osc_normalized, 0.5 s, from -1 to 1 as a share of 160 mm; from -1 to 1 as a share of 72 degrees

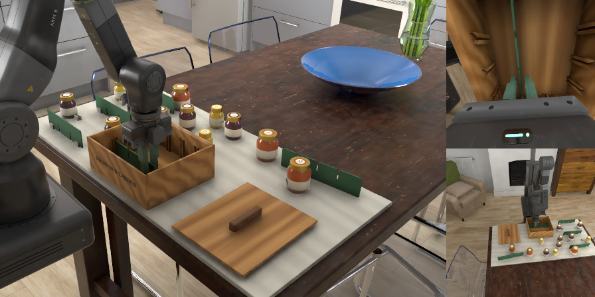R 374 -29 66, 0 0 -100, 100 3 0, 17. Base. Camera -188 -888 697, 59 63 -50, 74 -67 2

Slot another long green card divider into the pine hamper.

[0.022, -0.016, 0.323, 0.000, 0.000, 0.000, 0.70, 0.000, 0.000, 0.000]
